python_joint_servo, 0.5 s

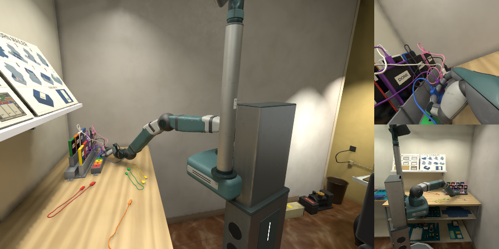R joints -27 83 53 -35 76, 793 418 44, 40 86 -31, 91 -40 7, 4, tips 20 34 107, 19 60 108, 6 44 63. Torso joints 649. Base. Camera -462 631 501, 79 -58 -20, -59 -81 3
arm.servo_j([-0.474, 1.452, 0.924, -0.602, 1.322])
arm.gripper.move(0.004)
arm.move_thumb(0.020, 0.034, 0.107)
arm.move_index(0.019, 0.060, 0.108)
arm.move_middle(0.006, 0.044, 0.063)
torso.move(0.649)
base.move(0.000, 0.000, 0.000)

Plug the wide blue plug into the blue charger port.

arm.servo_j([-0.474, 1.455, 0.920, -0.599, 1.328])
arm.gripper.move(0.009)
arm.move_thumb(0.020, 0.029, 0.108)
arm.move_index(0.019, 0.064, 0.108)
arm.move_middle(0.007, 0.045, 0.063)
